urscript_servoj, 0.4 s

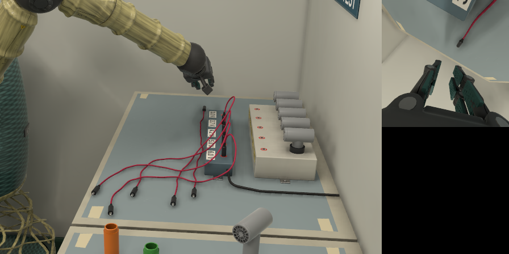R joints 147 23 30 106 41 -30 63, 755 38 117, 22 83 -51, -96 10 -26, 31. Torso joints 318. Camera 644 -1654 627, 4 93 -37, 100 -3 3
servoj([2.5672, 0.4040, 0.5223, 1.8536, 0.7085, -0.5305, 1.1024])
rq_move(185)
set_torso([0.318])

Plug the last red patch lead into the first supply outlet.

servoj([2.3764, 0.5773, 0.7291, 1.9511, 0.9062, -0.2539, 0.9942])
